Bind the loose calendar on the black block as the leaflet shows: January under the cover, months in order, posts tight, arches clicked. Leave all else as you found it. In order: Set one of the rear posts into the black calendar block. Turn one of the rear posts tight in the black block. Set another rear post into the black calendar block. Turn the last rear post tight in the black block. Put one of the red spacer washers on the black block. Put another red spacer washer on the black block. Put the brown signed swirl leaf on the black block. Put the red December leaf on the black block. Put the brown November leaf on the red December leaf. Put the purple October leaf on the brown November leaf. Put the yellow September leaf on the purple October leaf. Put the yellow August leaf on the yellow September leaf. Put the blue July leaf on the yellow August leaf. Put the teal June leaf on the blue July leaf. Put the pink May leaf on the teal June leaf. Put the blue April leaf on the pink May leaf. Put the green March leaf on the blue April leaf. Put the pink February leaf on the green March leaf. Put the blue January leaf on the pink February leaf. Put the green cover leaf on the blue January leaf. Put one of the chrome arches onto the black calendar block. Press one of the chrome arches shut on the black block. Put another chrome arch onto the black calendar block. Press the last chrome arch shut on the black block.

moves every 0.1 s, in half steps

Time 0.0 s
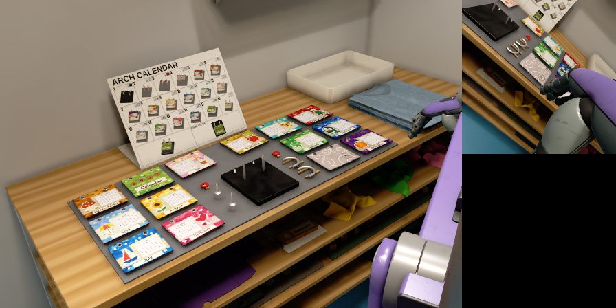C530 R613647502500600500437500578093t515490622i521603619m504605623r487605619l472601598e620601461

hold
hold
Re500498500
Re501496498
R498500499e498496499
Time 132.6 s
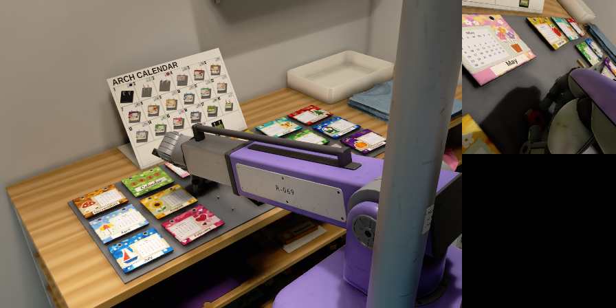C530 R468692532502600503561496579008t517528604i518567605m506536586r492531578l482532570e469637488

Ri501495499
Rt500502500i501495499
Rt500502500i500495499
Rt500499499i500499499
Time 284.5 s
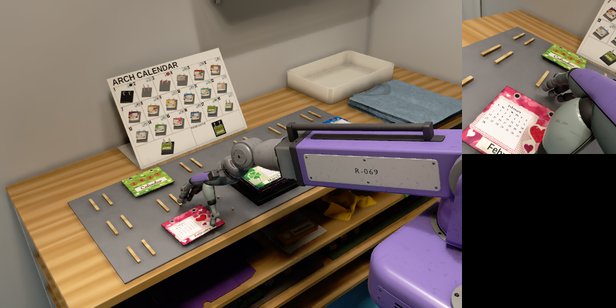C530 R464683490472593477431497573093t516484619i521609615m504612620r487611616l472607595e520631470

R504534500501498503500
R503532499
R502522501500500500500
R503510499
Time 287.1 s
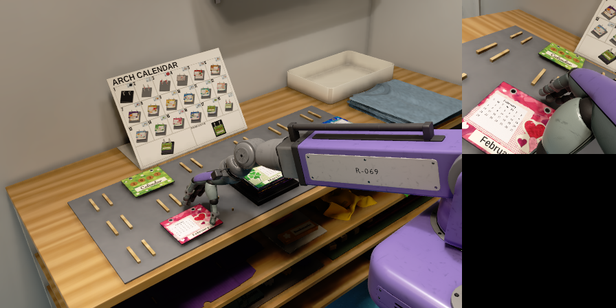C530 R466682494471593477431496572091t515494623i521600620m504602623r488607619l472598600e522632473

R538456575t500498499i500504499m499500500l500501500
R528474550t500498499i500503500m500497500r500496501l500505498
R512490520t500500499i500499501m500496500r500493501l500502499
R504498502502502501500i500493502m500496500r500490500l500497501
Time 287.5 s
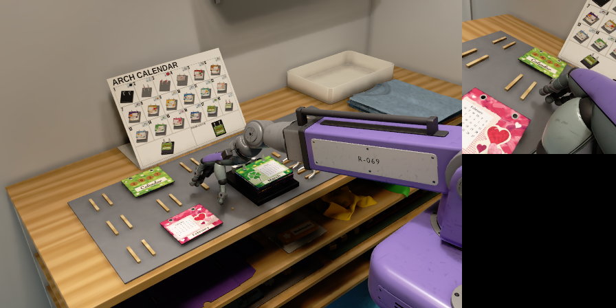C530 R471676505470593478431495572089t515495622i521600620m504599623r488603620l472600599e526627481

Rt500503499i500496501m500496499r500496500
Rt500503500i500497501m500497500r500496500l500497502
Rt500501500m499500500l500498501
Rt500505501i500496501m500499501
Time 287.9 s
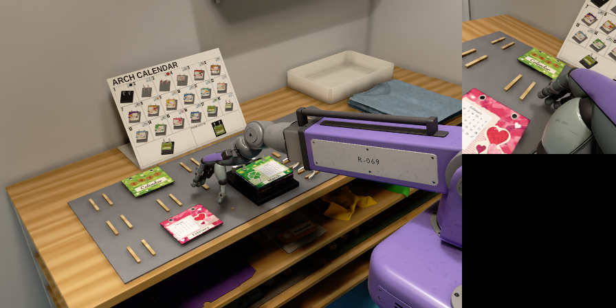C530 R471676505470593479432494573082t515499622i521595622m504595623r488597620l472595602e526628481

R500500496t500502500i500499500m500502500r500501500l500501500
R495502488t500493499i500508498m500508499r500508498l500507497
R488504476498500499500t500485497i500515495m500514497r500512497l500511494
R479508462t500485496i500514494m500513496r500511497
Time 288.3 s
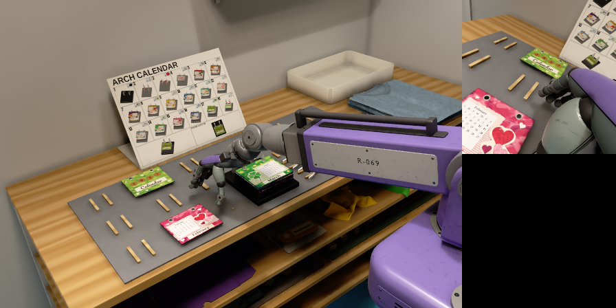C530 R469677502470593479432495573093t515494622i521601620m504603622r488603618l472601599e525628479

R472512454496502498500i500508496r500508498l499506496
R472512454m500503499
R479510462499500497500
R487506473
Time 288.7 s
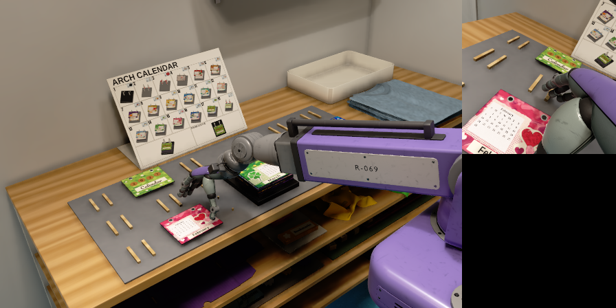C530 R464680493471593478432497573093t515485618i521609616m504611619r488611616l471607595e519630472

R494502486498500499500
hold
hold
R504506502
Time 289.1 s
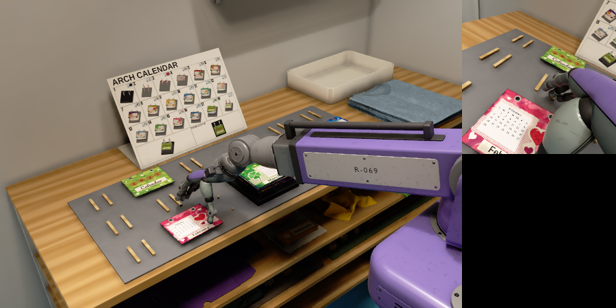C530 R463680491472593477432498574093t515484618i521609616m504611620r488611616l471607595e518630471

R504516500
R504528500
R504534500
R503532499
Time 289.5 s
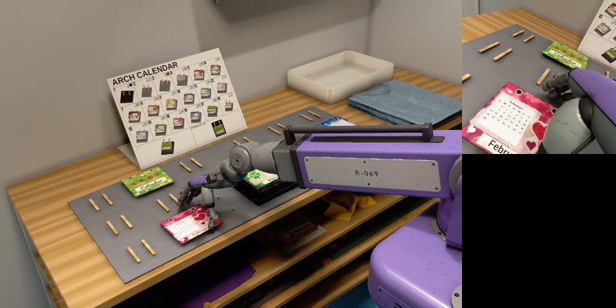C530 R463686491472593477432498573093t515484618i521609616m504611620r488611616l471607595e519634471

R503522499
R502510501
hold
hold
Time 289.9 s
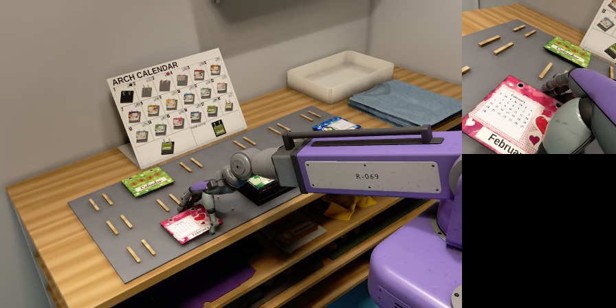C530 R463689491472593477432498573093t515484618i521609616m504611620r488611616l471607595e519637471

hold
Rt500503502i500496502m500497502r500497502l500493504
Rt500506504i500493504m500493504r500494503l501491506
Rt500509503i500491504m500490503r500491503l501490506
Rt500505501i500490504m500499500r500489502
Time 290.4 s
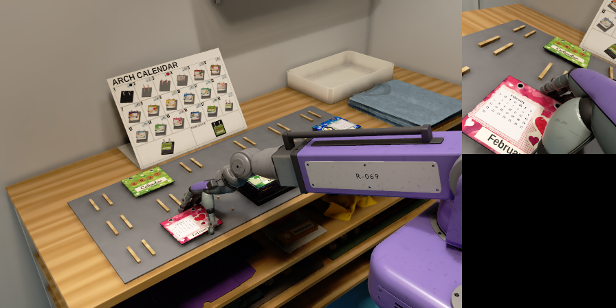C530 R463689491472593477432497573093t515487621i521604619m504607622r488607618l472599600e519637471

R503500499t500502500i500501500m500498500r499501500l499500500
Rt499507502i500502499m501497501r500497501l499502499
Rt498508502m501495501r500496501l500502499
Ri499499501m501494502r500501500
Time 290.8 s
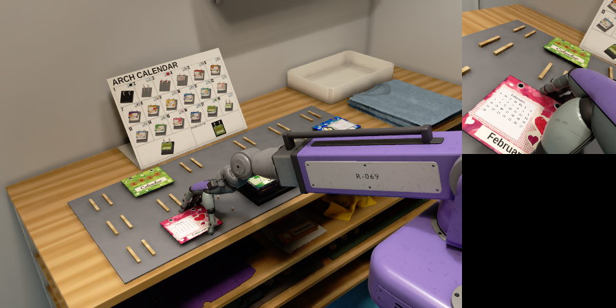C530 R463689491472593477432497573093t516488621i522603619m504608622r488607618l472598600e519637471

Rt497507501r500503499
Rt497506501r500502499l500499500
Rr500497501
R502498501m500492502r500499500
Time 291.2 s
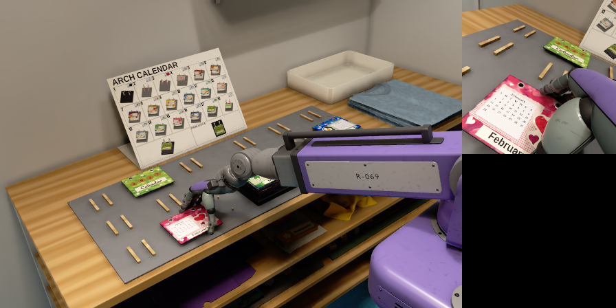C530 R463689491472593477432497573093t515489622i521603619m504609622r488609617l472598600e519637471

R502488501
R503472504
R520454519499502502500i500498500r500501500
R537440537
